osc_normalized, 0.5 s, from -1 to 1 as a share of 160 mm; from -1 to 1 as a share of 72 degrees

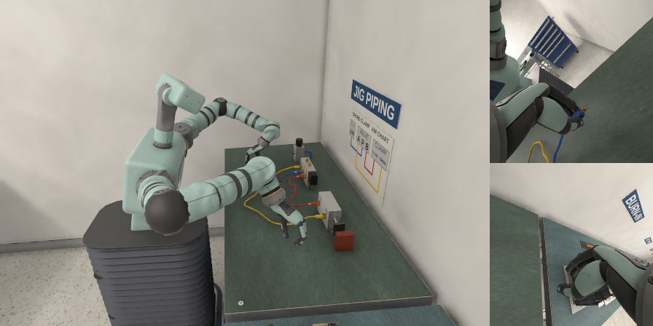R 491 -364 214, -1 0 -100, 71 -70 0, 25, tips 13 20 105, 17 58 105, 3 58 105. L 431 355 87, -1 -2 -100, 99 13 -1, 9, tips 12 -27 104, 18 -47 106, 4 -50 104. Base. Camera 354 -1027 781, 2 90 -44, 100 -5 -5

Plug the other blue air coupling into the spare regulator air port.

[0.000, 0.000, 0.000, 0.000, 0.000, 0.000, 0.39, 0.000, 0.000, 0.000, 0.000, 0.000, 0.000, 0.000, 0.000, 0.000, 0.310, 0.343, -0.006, 0.000, -0.003, -0.418, 1.00, 0.000, 0.000, 0.000, 0.000, 0.000, 0.000, 0.000, 0.000, 0.000, 0.000, 0.000, 0.000]
